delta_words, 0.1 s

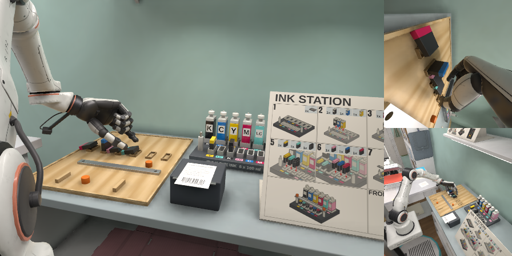R -213 294 819, 77 61 -18, 21 2 98, 36, tips 22 27 176, 21 107 178, 9 61 105, -14 57 94, -30 55 85. Base. Camera 347, 1 28 96, 100 -2 0

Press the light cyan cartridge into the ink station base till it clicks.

R down 12 tipaway 1 open 1t500500500i500500500m500500500r500500499l500500500 B500500500
